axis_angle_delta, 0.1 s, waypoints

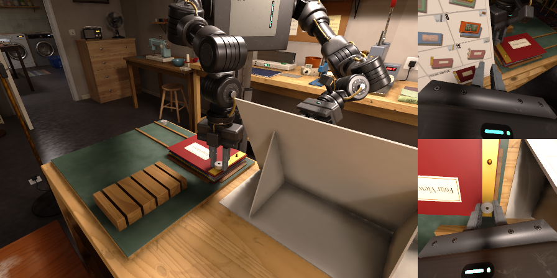R 665 -267 56, 1 0 -100, 63 78 1, 24. L 665 -67 135, 20 -86 -48, -98 -14 -15, 15. Base. Camera 1156 -391 413, -86 17 -48, 19 98 0

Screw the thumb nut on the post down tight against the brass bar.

right position: 0.0 0.0 0.0; rotation: 0.00 0.00 1.00 14.8; gripper: 3.4
left position: 0.0 0.0 0.0
base: 0.0 0.0 0.0
